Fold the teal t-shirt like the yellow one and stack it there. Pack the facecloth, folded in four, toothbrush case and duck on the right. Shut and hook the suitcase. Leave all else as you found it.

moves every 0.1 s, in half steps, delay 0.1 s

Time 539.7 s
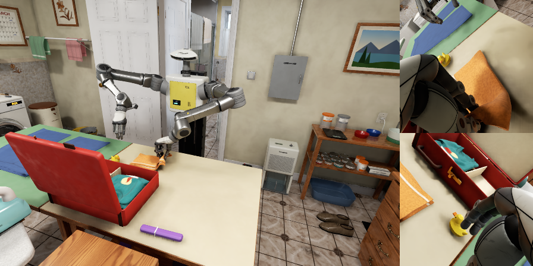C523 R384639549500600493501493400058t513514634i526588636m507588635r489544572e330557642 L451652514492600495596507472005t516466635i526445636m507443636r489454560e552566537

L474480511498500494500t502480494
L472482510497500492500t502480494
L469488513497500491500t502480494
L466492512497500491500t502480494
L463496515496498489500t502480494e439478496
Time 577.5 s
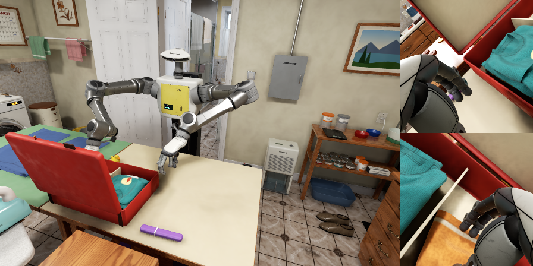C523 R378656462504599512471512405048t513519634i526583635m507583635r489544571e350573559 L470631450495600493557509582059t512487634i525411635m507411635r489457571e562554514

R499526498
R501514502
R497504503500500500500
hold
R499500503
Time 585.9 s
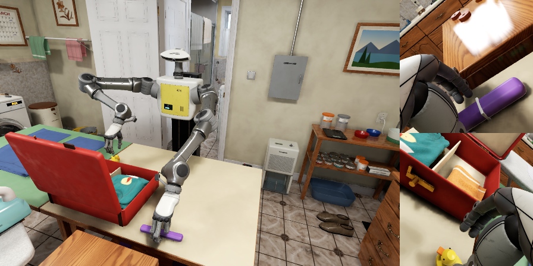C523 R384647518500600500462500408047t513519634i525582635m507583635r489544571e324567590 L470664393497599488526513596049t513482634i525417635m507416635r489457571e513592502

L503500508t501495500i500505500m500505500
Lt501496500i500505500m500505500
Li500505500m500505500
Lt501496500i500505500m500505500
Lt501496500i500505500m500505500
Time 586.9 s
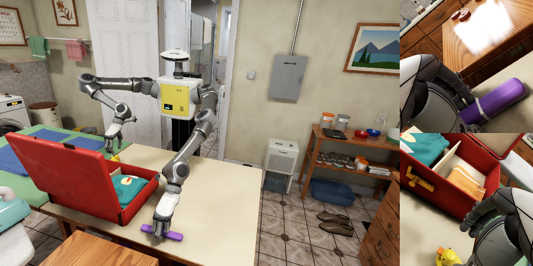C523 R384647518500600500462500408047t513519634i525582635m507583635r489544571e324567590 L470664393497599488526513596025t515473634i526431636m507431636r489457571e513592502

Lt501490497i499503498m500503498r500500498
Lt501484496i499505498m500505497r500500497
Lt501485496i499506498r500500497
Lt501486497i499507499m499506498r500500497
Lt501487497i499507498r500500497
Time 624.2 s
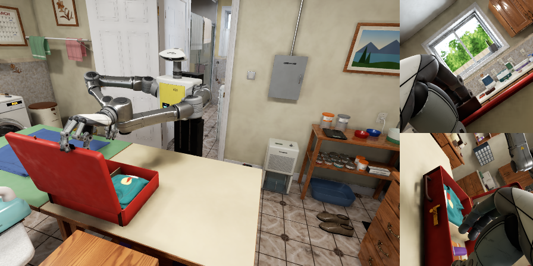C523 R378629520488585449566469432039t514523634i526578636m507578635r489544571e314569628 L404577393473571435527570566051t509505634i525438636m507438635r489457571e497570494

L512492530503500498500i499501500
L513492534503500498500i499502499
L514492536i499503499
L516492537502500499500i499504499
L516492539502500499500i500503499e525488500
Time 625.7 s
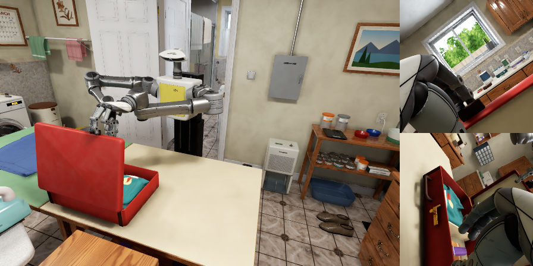C523 R378629520488585449566469432039t514523634i526578636m507578635r489544571e314569628 L414576422474574438528567568051t509505634i525438635m507438635r489457571e521566494

L514510536
L514508536
L512512533
L511512528i499500500
L510512526i499501500
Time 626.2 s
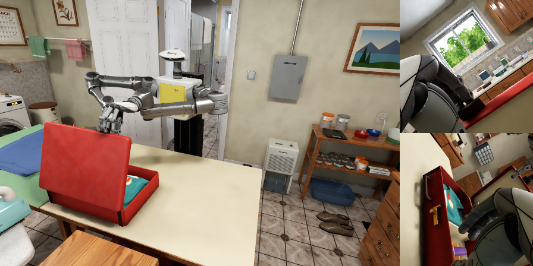C523 R378629520488585449566469432039t514523634i526578636m507578635r489544571e314569628 L417579430474574438528567568050t509505634i525438635m507438635r489457571e525566495

L509512525i499502500m499500501
L509512520i499503500m499501501
L507512517i500502500
Li501500500
Li501498500m500500499
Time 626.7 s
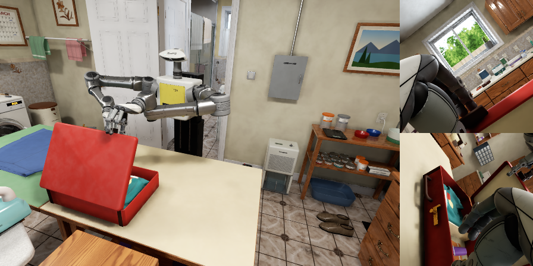C523 R378629519488585449566469432039t514523634i526578636m507578635r489544571e314569628 L418582435475574438529567568049t509506634i524441635m506439636r489457571e528567495

L502496503t500499500
Lm501499500
L502498503
L502502508t500499499
L503506514498500501500
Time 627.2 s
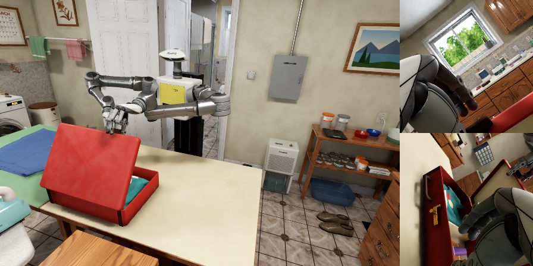C523 R378629520488585449566469432039t514523634i526578636m507578635r489544571e314569628 L419582436475574438529567569050t510505634i525439635m507439636r489457571e528567495

L505510520
L504512523498500501500t500500501e502508499
L505514525497500502500t500499501e500504500
L506516527t500498501e504508500
L509518527497500502500t500499501
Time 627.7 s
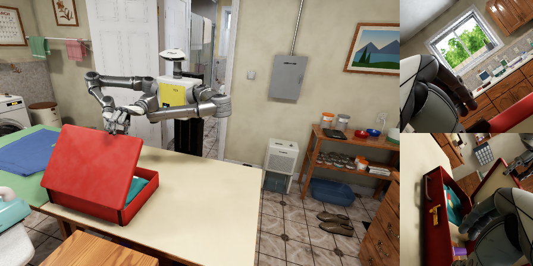C523 R378629520488585449566469432039t514523634i526578636m507578635r489544571e314569628 L419586441474572436528569567049t510505634i525439635m507439636r489457571e529569495

L509520527497500502500
L511522528496500500500t500501500
L512524530494500501500t500502499
L512524530495500503500
L512526530495500503500t500502499
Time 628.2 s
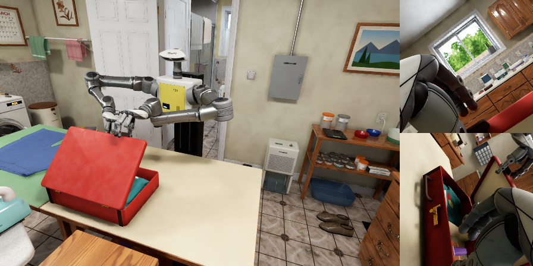C523 R378629520488585449566469432039t514523634i526578636m507578635r489544571e314569628 L422592449472569433526573564052t509507633i525439635m507439636r489457571e532574495

L512526533492500502500t500500499
L512530533492500502500t500498500e503522501
L511532531493500504500t501497500
L511532528495500503500t501496501
L510534529494500501500t501495502
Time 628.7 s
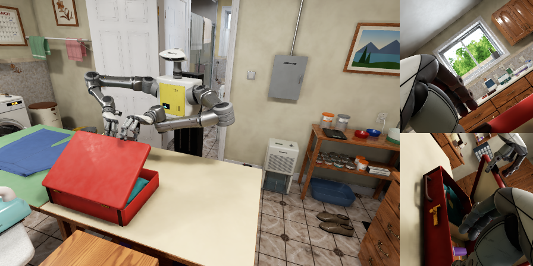C523 R378629520488585449566469432039t514523634i526578636m507578635r489544571e314569628 L425600456470564429524577559050t510505633i525439635m507439636r489457571e534580496

L511534528494500501500t501494502
L510536526495500503500t500497501
L509536525495500503500e497530502
L508536523495500503500t500502500e497528502
L507534521494500501500t499503500e497526502
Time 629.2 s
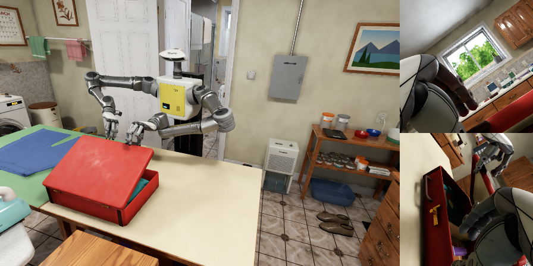C523 R378629520488585449566469432039t514523634i526578636m507578635r489544571e314569628 L427609462469559426523581555049t510504634i525439635m507439636r489457571e534588496

L508536518494500501500t499504499e497524502
L507534517t499505498e499526503
L507532517497500502500t500502499e498528504
L506530515t500500499e498526504
L505528513498500501500t501496500e495522503
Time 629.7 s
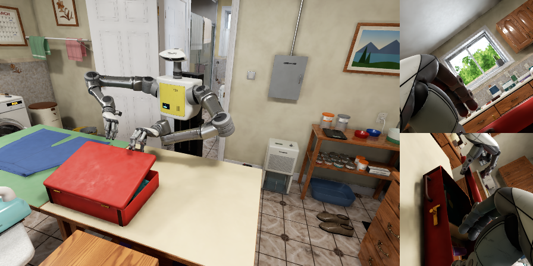C523 R378629520488585449566469432039t514523634i526578636m507578635r489544571e314569628 L428617465468556424522583552055t509510633i525439635m507439636r489457571e534595497

L504528511498500501500t501494501e495520503
L504526511498500501500t501492502
L503522510498500501500t502489503
L504522507498500501500t501492502
L503518505t501496502
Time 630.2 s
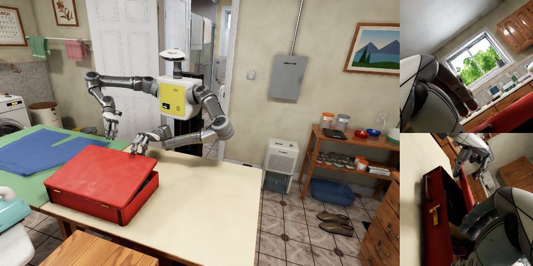C523 R378629520488585449566469432039t514523634i526578636m507578635r489544571e314569628 L429624468468555423521584551046t510501635i525439635m507439636r489457571e534599498

L502510503t500500501
Lt500503500
Lt499507498
Lt500502499
Lt500502499
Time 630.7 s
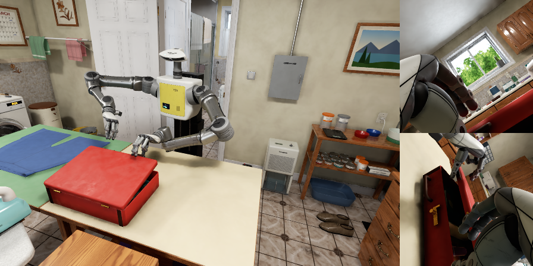C523 R378629520488585449566469432039t514523634i526578636m507578635r489544571e314569628 L429626468468555423521584551052t509507634i525439635m507439636r489457571e534601498

Lt500502499
Lt500500499
Lt500498500
L502498499t501496500
Lt501494501
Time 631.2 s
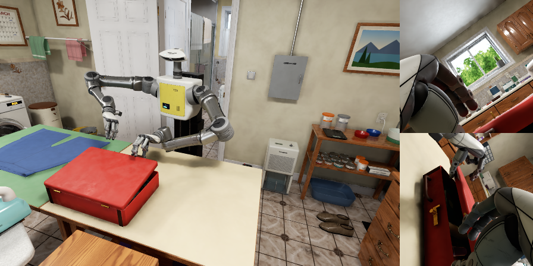C523 R378629520488585449566469432039t514523634i526578636m507578635r489544571e314569628 L429626468468555423521584551052t509508633i525439635m507439636r489457571e534601498

Lt501492502
L501496502t501492502
Lt500497502
Lt500498501
Lt500498501
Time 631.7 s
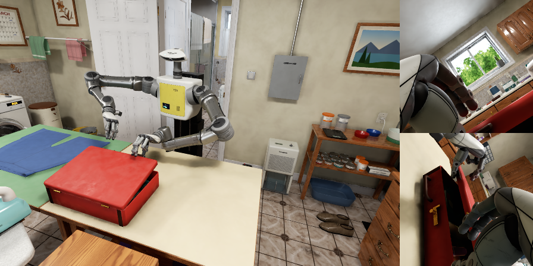C523 R378629520488585449566469432039t514523634i526578636m507578635r489544571e314569628 L429625468468555423521584551049t510504634i525439635m507439636r489457571e534600498

L501502502t500499500
L501506502t500501500
L499508503t500504499
L500508504t499504498
L500510504t500502499
L503510505t500499499
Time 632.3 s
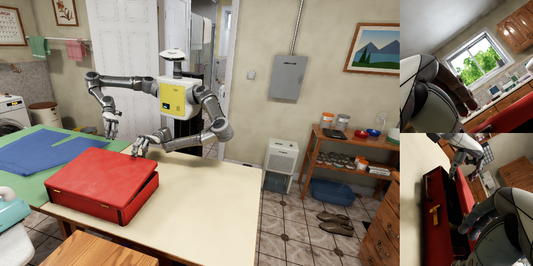C523 R378629520488585449566469432039t514523634i526578636m507578635r489544571e314569628 L429627468468555423521584551053t509508633i525439635m507439636r489457571e534602499

L501510506e493504499
L502510508t501495501e496506500
L503510510t501491502e496506500
L504510511t502488503
L504510511t501492502
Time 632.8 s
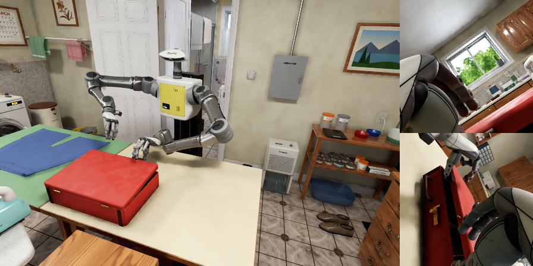C523 R378629520488585449566469432039t514523634i526578636m507578635r489544571e314569628 L429631469468555423521584551049t510504633i525439635m507439636r489457571e533604499

L504510511t500497502
L504510511
L505512509t500503500
L503512505t499506498
L502512503t500502499
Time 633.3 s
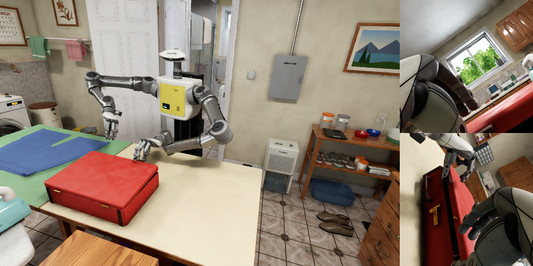C523 R378629520488585449566469432039t514523634i526578636m507578635r489544571e314569628 L430634472468555423521584551047t510502635i525439635m507439636r489457571e533606500

L502510503t500502499
L503510505t500502499
L503508505t500500499
L503506505
Lt500499500
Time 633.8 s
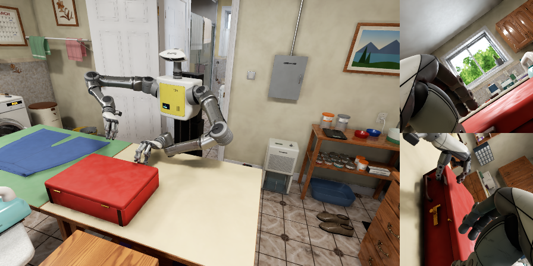C523 R378629520488585449566469432039t514523634i526578636m507578635r489544571e314569628 L430637472468555423521584551051t509506633i525439635m507439636r489457571e533608500

L501500502
hold
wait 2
Rt499498501i499503501m500497499
Rt498489501i497514502m499484489
Rt496477501i494525501m499474472
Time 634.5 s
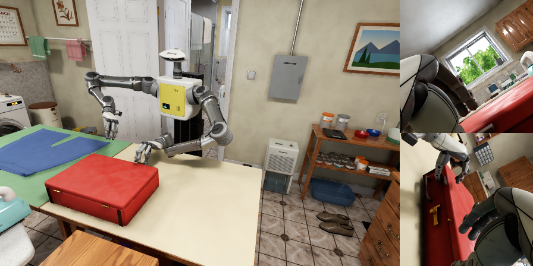C523 R378629520488585449566469432042t513520635i525583637m506573632r489544571e314569628 L430637472468555423521584551051t509506633i525439635m507439636r489457571e533608500

Rt496474499i494525499m500473456
Rt497477497i494520496m501486459
Ri496510497
Rm500499490
Rm500499497
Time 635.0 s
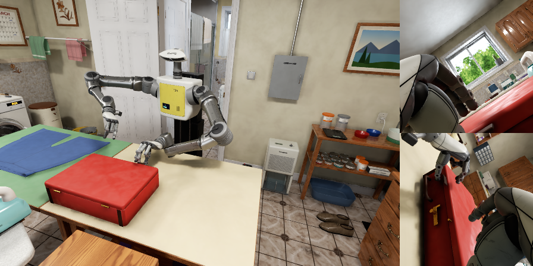C523 R378629520488585449566469432073t509490633i517612634m506548582r489544571e314569628 L430637472468555423521584551051t509506633i525439635m507439636r489457571e533608500

hold
hold
R507500501499498503500t501505501i500493501 L505496513e499496498
R511504499499496505500t501509501i499490501 L510494526500502500500e500496500
R514506497499494507500t502511501i500488501 L513492534502502499500
R517506497498492508500t502511500i500489500 L515494538503502498500
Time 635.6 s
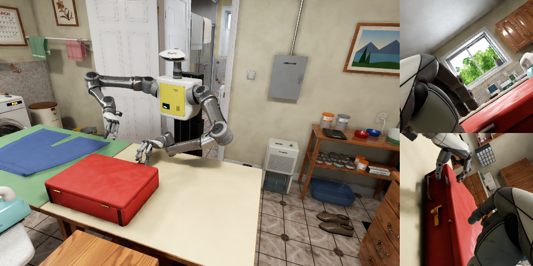C523 R379630519486584448569471434057t510500634i516600635m506547581r489544571e315569626 L432636477467556424522583551051t509506633i525439635m507439636r489457571e534608500

R520506495498492508500t502511500i500489500 L515492538503504498500
R520508495498492508500t502511500i500489500 L515492538
R521510493499492510500t502511500i500489500 L515492535503506498500e513490499
R523512492497492511500t502511500i500489500 L518492531507510496500
R525512491497490511500t502510500i500489500 L522488527509514492500
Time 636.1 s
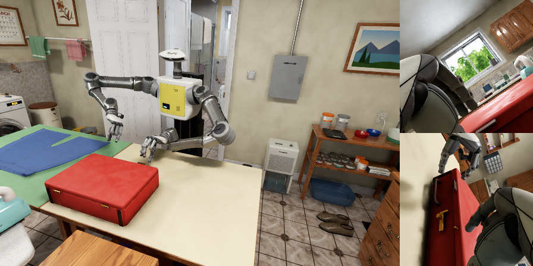C523 R384632517483582445576475439034t513515634i516584635m506547581r489544571e316570620 L435635485465559427526581553050t509506633i525439635m507439636r489457571e538607501

R527512491497490511500t502509500i500489500 L529488523509516492500
R528512489496490514500t501507500i500495500 L536486519510518494500
R530514488496490514500t501507500i500495500 L541488516512518493500
R530514488496488514500t499499500m500501499 L544488512511520491500
R530514488497488511500t500503499i501491498m500500497r500500498 L544488512511520491500
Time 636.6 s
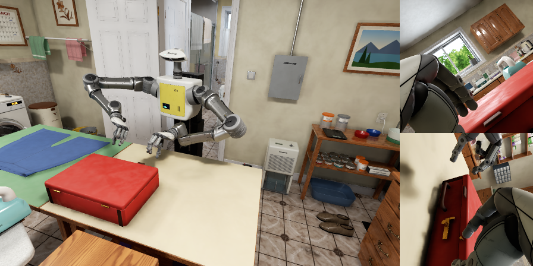C523 R391636513480578441583482448018t515526634i517574635m506547580r489544571e319571612 L444633490459568439540573555050t509506633i525439635m507439636r489457571e554595505

R532516487497488511500t500500501i499498500m500501500r500499500 L543488510512520493500e568428530
R531516485496490514500t500503500i499500500m500500501 L540490509512518493500
R529516486495490512500t500499501i499503501r500500501 L534492508511518491500
R528516484494490510500t500505499i500496499m501500500 L530496508511520491500
R529518481494490510500t500501500i500500501m500500501 L523496508511520491500
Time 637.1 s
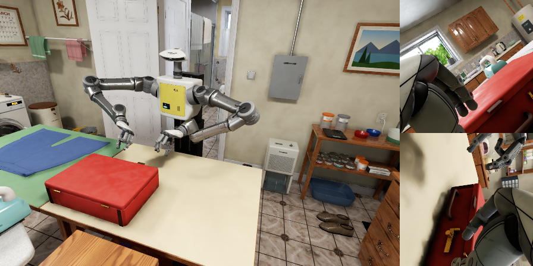C523 R398640509478574437589490456017t515527634i516572635m507547580r489543571e323574602 L453631493455576453554565554050t509506633i525439635m507439636r489457571e570579513

R528518480493492511500t500504500i500498500m500501500e521514460 L520496507508518491500
R525516479494492510500t500500501i500502500m500500501 L516496507508518491500
R525516479493492508500 L516496507507518492500
R523514480493492508500t500499500 L513496506507516492500
R521514481495494507500 L510496506507514492500
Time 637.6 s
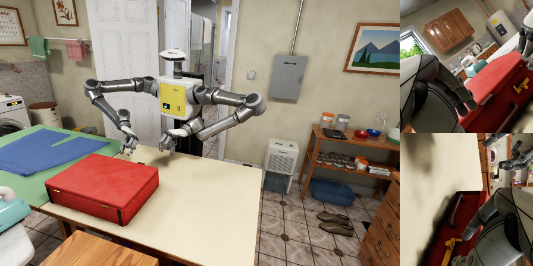C523 R405645503476568431593495464015t515529635i517572635m507547581r489544571e328577593 L458631495455583466566556549050t509506633i525439635m507439636r489457571e577570520

R519512480495494507500 L507496505505512493500
R518512483497494506500 L507496505506512494500
R514510485496496505500 L506498503504512495500
R514508488496496505500 L505498504504510495500
R508506493
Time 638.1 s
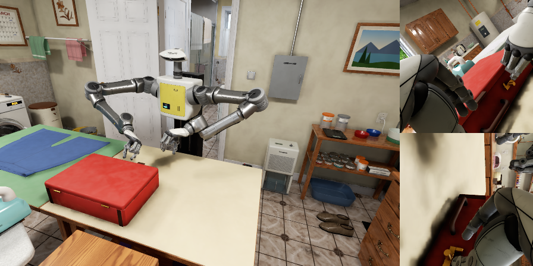C523 R409648498476565428595500468015t515528634i517572635m507547581r489544571e332580588 L460631496457586474574551544050t509506633i525439635m507439636r489457571e580566523

hold
hold
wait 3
L498498504
R498496504
hold
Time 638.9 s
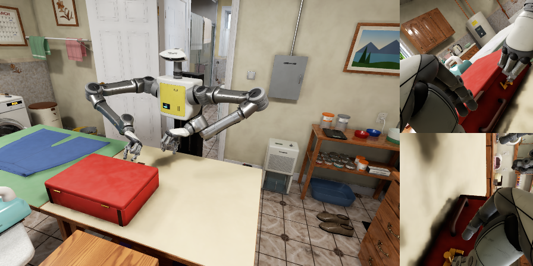C523 R410648497476564427595500468015t515528634i517572635m507547581r489544571e333581587 L460631496457587475575550544050t509506633i525439635m507439636r489457571e580566523

R499498503
hold
hold
R498504497
R494510490
R492516482
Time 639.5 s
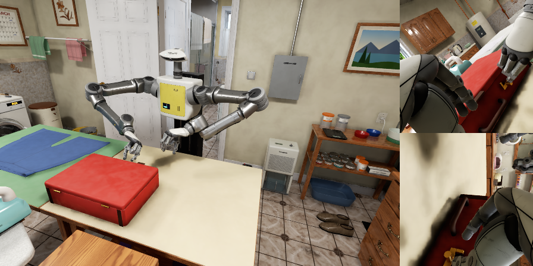C523 R409650495476564427595500468015t515528634i517572635m507547581r489544571e333582587 L460631496457587474575550544050t509506633i525439635m507439636r489457571e580566523

R491518480
R490520478
R491520480
R492516482
R492512486
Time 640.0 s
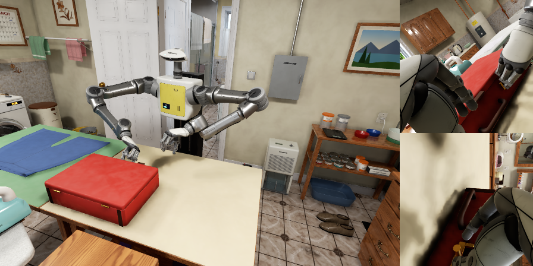C523 R407655490476564428595500468015t515528634i517572635m507547581r489544571e334587586 L460631496457587474575550544050t509506633i525439635m507439636r489457571e580566523

R496506493
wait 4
R497498499
Rt500501500i500501500
R496500498t501504500i500497500
R498500497t501505500
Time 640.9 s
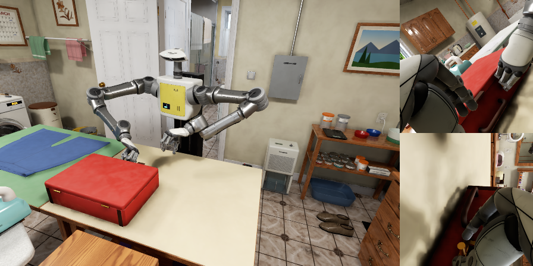C523 R407656489475564428595500468014t515530634i517572635m507547581r489544571e335588585 L460631496457587474575550544050t509506633i525439635m507439636r489457571e580566523

R498500497
R498498497t501504500i500496500
Rt501504500
Rt501504500i500496500
Rt501504500i500496500
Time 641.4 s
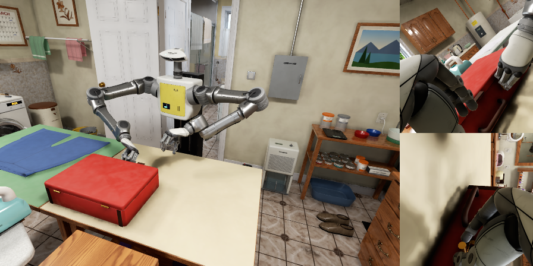C523 R407656489475565428595500468006t516535634i517567635m507547581r489544571e335588585 L459631496457587474575550544050t509506633i525439635m507439636r489457571e580566523

Rt501504500i500496500
Rt501504500i501496500
Rt501505500i501496500
Rt500502500i500499500
Rt500506498i500495498m500500498r500500499
Rt501509497i501492497m500500496r500500497
Rt501509497
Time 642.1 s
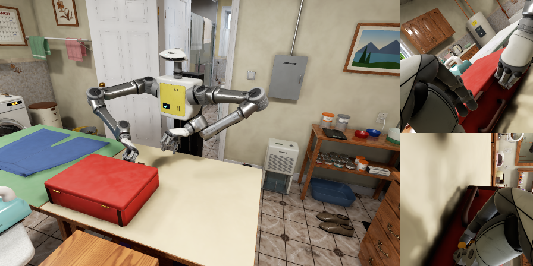C523 R407656489476565428595500468001t516538635i517563635m507547580r489544570e335588585 L460631496457587474575550544050t509506633i525439635m507439636r489457571e580566523

Rt501509497i501492497m500500496r500500497
Rt501509497m500500497r500500497
Rt501509498m500500497r500500497
Rt500509498i501492498m500500497r500500497
hold
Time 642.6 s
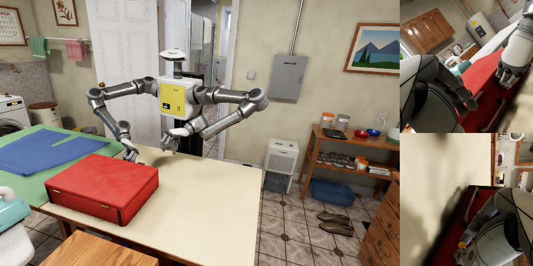C523 R407656489476564428595500468000t517539635i517562635m507547573r489544564e335588585 L460631496457587474575550544050t509506633i525439635m507439636r489457571e580566523

Rt501509497m500500497r500501497
R497494499499500498500
R497490499497500495500t501509497m500500497r500501497
R496488500496500493500
R496488500496498493500t501509497m500501497r500501499
R494484501496500493500
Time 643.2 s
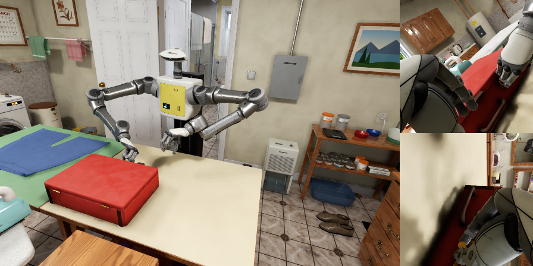C523 R406654489479564426595495468000t517539634i517562635m507548569r489545561e333591588 L459631496457587474575550544050t509506633i525439635m507439636r489457571e580566523

R494484501495500491500t501509497r500502499
R494484501495500491500
R492486502497500490500
R490486503495500491500
R489486504495500491500t500508498
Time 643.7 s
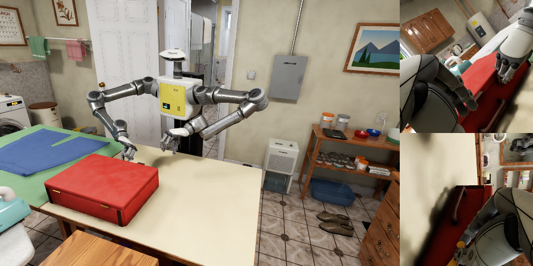C523 R405651489484564424594486469000t517539634i517563636m507548568r489547560e331596592 L460631496457587474574550544050t509506633i525439635m507439636r489457571e580566523

R489488504495500491500
R489488504497500490500
R487490505497500490500
R487492505496500493500
R487494505496500493500
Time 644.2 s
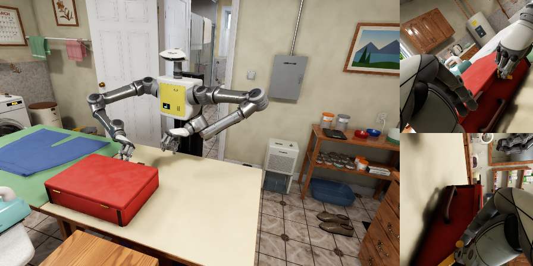C523 R404649490489563423593479469000t517540634i517563636m507548568r489547560e329601598 L460631496457587475574550544050t509506633i525439635m507439636r489457571e580566523

hold
R493498504t500506498
hold
Rt500506498i502491497
R497500502t500505498
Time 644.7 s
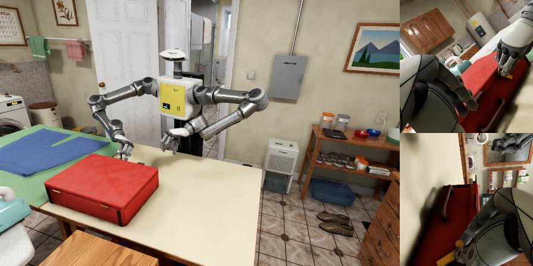C523 R403648490490562422592477470000t517541634i517563636m507548568r489547560e328603599 L460631496457587474574550544050t509506633i525439635m507439636r489457571e580566523

R495500503499502498500t500505498
R492500502498502497500t499505499
R489500504497500495500t500505499i501490497
R487498505499500494500t499505499
R485498506499500494500t499505499
R485500506498502492500t499504499
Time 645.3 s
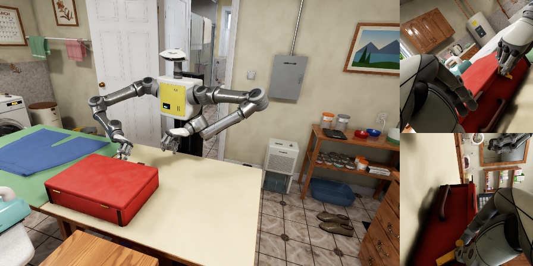C523 R401648490493562422591473470000t517541634i517564636m507548568r489547560e328607603 L460631496457587474574550544050t509506633i525439635m507439636r489457571e580566523

R487500505496502493500t500504499
R487502505497500495500t499504499
R487504505497500495500t499504498
R487504505t499504498
R490504503500502496500t499504499
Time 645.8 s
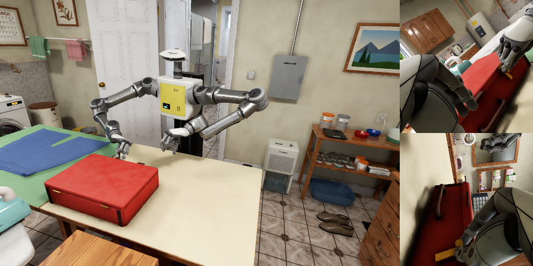C523 R399647491496560420590467471000t517542634i517564636m507548568r489547560e328613607 L460631496457587474574550544050t509506633i525439635m507439636r489457571e580566523

Rt499503499
R495506503500500500500t499503499
Rt499503499
Rt499503499
Rt498503499
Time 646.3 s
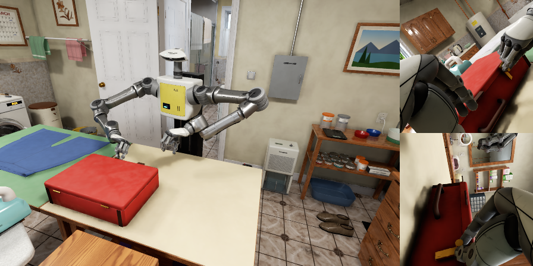C523 R399647491497559420589465471000t517542634i517564636m507548568r489547560e328614608 L460631496457587474574550544050t509506633i525439635m507439636r489457571e580566523

Rt498503499
R494506501t498503499
R490506503t498502499
R489506504t498502499i502489496
R490506503t498502499
R490506503t498503499
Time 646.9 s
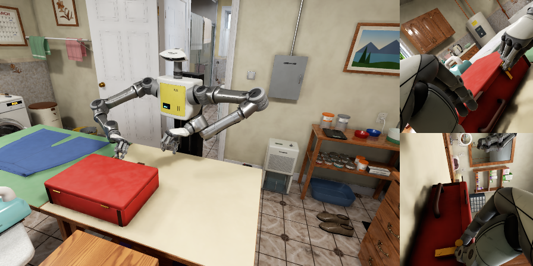C523 R398647492497559420589465471000t517541633i517563635m507548568r489547560e327614609 L460631496457587474574550544050t509506633i525439635m507439636r489457571e580566523

Rt498504499
Rt498503499
Rt498502500
Rt498502500
Rt498502499i502490497
Rt499501499i501495499
R497506502t500500499i500501500
Rt500499500
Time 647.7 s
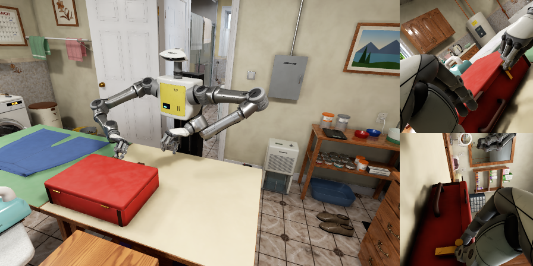C523 R397647492497560420589465471000t517542633i517566636m507548568r489547560e327614609 L460631496457587474575550544050t509506633i525439635m507439636r489457571e580566523

R498504501
Rt499498500i500499499
R499498503t499497500i500499499 L499498503
R499498503t499493500i500503499m500500502r500499502
Rt498489501i500508500m500500504r500498505
